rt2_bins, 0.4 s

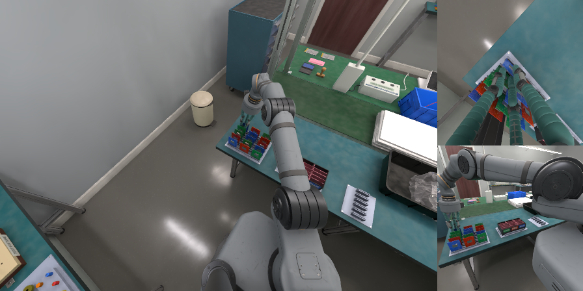R 603 428 840, 0 12 -99, 100 0 0, 20. Base. Camera -2 207 1584, 45 30 -84, 56 -83 0

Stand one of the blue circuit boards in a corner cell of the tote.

0 129 128 126 128 128 128 255 128 128 128
